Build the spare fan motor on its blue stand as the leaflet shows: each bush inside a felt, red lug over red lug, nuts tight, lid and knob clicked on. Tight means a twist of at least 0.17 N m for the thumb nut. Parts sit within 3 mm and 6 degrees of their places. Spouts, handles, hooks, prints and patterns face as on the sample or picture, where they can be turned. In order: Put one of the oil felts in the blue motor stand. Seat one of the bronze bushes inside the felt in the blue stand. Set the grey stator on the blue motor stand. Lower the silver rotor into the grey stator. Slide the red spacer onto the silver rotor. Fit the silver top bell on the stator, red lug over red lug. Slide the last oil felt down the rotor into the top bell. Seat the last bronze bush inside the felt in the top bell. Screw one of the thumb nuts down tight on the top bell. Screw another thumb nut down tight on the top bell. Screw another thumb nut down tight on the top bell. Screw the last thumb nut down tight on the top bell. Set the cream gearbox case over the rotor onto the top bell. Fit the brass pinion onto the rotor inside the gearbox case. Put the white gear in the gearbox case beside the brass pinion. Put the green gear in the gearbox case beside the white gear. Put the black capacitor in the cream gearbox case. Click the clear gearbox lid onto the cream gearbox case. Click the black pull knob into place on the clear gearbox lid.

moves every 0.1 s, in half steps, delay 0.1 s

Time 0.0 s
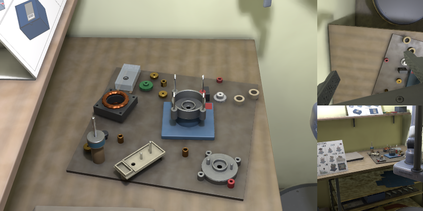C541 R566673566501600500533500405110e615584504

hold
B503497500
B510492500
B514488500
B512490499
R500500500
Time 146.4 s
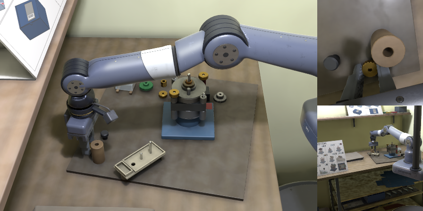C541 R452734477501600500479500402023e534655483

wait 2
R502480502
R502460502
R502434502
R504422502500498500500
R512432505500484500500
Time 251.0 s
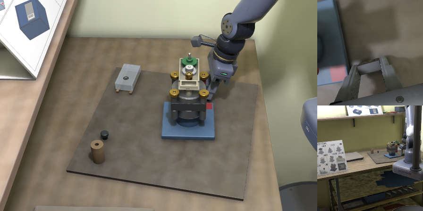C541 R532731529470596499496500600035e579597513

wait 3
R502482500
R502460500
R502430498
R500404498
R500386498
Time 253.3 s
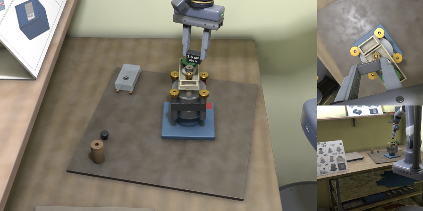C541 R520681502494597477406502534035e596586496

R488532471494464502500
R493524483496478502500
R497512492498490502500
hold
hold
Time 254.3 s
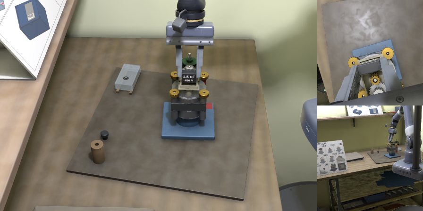C541 R517690496500595470400501505035e588589497

R500510500
R500510500
R502510500
R502510500
hold
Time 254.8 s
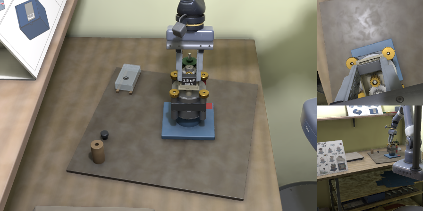C541 R517693496499595470400501505035e586590497

hold
hold
R500500502500500500510
R500500502500500500509
hold
hold
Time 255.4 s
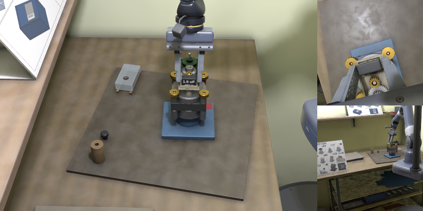C541 R517693496499595470400501505044e586590497

hold
hold
R502484500
R500470502
R489466513502500500500
R476470528506502500524
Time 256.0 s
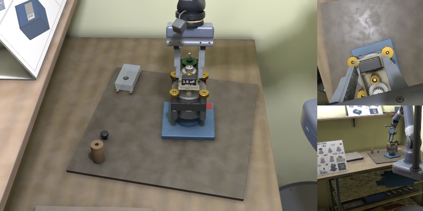C541 R517689497500595470400501505044e587589497

R458476552510504497500
R444484571512506497500
R438494577512508499500
R440500575512508499500
R436510579514508499500
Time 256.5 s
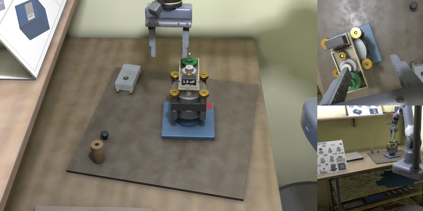C541 R503685513500598479401502510068e580594501

R429520588516508499500
R425526592516508499500
R425526592516508499500
R431524586516508499500
R440524575514506501500
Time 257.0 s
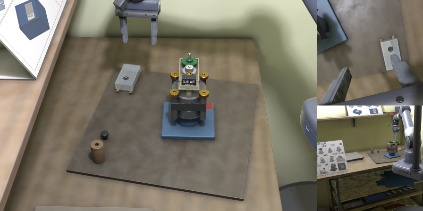C541 R483691537501600493402503518068e562610511

R456534554512504501500
R473552532
R487576515504502502500
R498594504
R502592498
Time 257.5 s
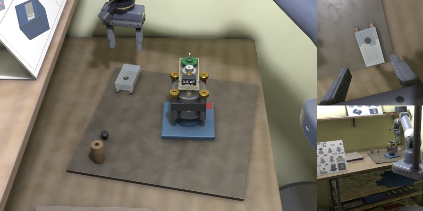C541 R474706548501600500402501521068e551626517

R502578500
R502558500
R502536500
R502516498
hold
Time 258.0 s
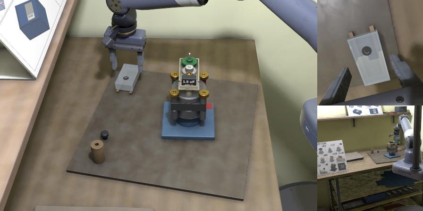C541 R474723548501600501402501521068e547632519

hold
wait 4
R502496500
hold
hold
hold
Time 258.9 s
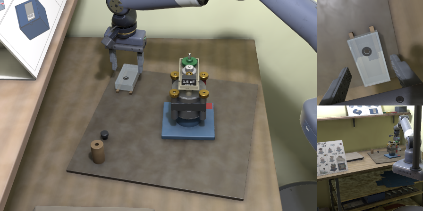C541 R474723547501600501402501521068e547632518

R502508500
R502518500
R502528500
R502532500500502500500
R502528500
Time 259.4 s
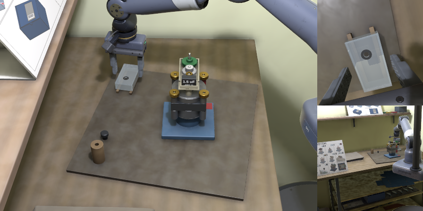C541 R474728547501600501402501521068e547634519

R502518500
R502508500
hold
hold
R502498500500500500460
R502498500500500500460
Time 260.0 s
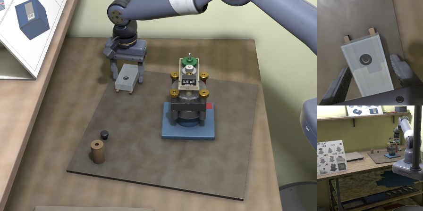C541 R474732548501600501402501522068e546636519

R502498500500500500460
R502498500500500500460
R502498500500500500490
R502498500500500500490
R502498500500500500490
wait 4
R502482498500498502500
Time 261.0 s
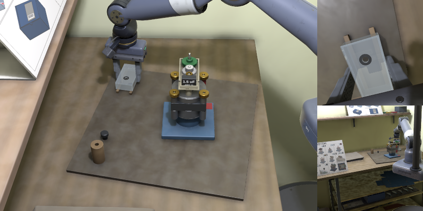C541 R475732548501600500402501522051e545637519

R504464498500492500500
R513448491500474500500
R523442482500454500500
R534438473500434500500
R540440469500422500500
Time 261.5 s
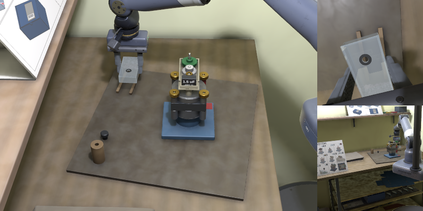C541 R477722546501600501400501503051e549629517

R539440467500416500500
R539442467500416498500
R539440467500416498500
R540440469498416498500
R540442469498416498500
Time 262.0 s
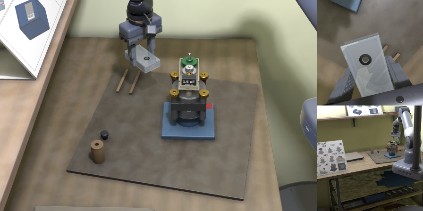C541 R487706537501600501427501432051e560612511

R541442467500414500500
R541442467500414500500
R540444469500416500500
R540452469500414500500
R541458467500410498500
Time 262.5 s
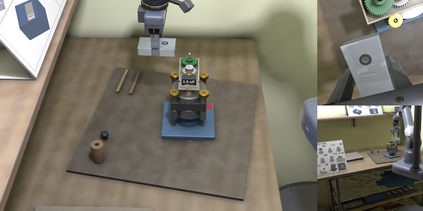C541 R498691528501600501498501400051e572599505

R541464467500412498500
R541472467500414500500
R541482467498412500500
R541492467500410500500
R539498467500412500500
